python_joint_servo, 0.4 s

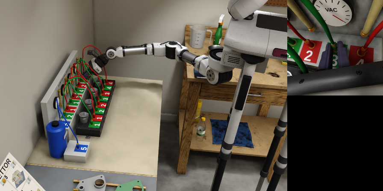R joints 41 87 -95 66 102 -35 -18, 1012 3 108, 63 43 -64, 57 -82 1, 12. Torso joints 653. Base. Camera 166 1473 1087, 25 -80 -55, -94 -33 5
arm.servo_j([0.723, 1.510, -1.657, 1.151, 1.775, -0.614, -0.306])
arm.gripper.move(0.012)
torso.move(0.653)
base.move(0.000, 0.000, 0.000)

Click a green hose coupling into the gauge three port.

arm.servo_j([0.686, 1.472, -1.662, 1.087, 1.771, -0.633, -0.338])
arm.gripper.move(0.000)
torso.move(0.652)
